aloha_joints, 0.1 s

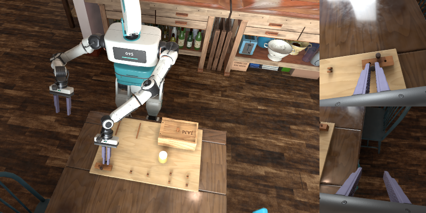R joints 27 60 -13 123 -123 98 37, 469 -354 171, 43 -2 -90, -5 -100 0, 64. L joints 84 -10 -112 37 -103 54 59, 690 -27 56, 50 0 -87, 0 -100 0, 14. Torso joints 340. Base. Camera 1217 353 1325, -61 -9 -79, -17 98 2
[1.467, -0.179, -1.961, 0.649, -1.794, 0.946, 1.026, 0.11, 0.465, 1.040, -0.233, 2.150, -2.146, 1.708, 0.654, 0.50, 0.340, 0.000, 0.000, 0.000]

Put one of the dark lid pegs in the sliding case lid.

[1.515, -0.145, -1.951, 0.722, -1.789, 0.976, 1.048, 0.00, 0.466, 1.039, -0.233, 2.149, -2.147, 1.709, 0.654, 0.50, 0.340, 0.000, 0.000, 0.000]
